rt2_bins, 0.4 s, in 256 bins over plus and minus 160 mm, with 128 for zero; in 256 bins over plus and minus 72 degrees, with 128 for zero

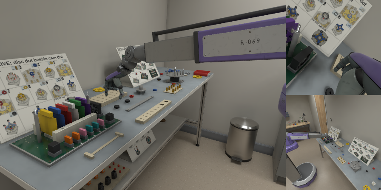R 763 -302 85, -1 2 -100, 98 -21 -1, 42, tips 15 5 121, 15 89 121, 6 36 86, -8 31 78, -18 32 70. Base. Camera 336 520 394, 30 -90 -32, -95 -32 2

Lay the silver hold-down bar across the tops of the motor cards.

0 88 58 111 127 127 128 201 130 139 119 130 117 120 128 128 128 128 128 128 128 128 128 128 128 128
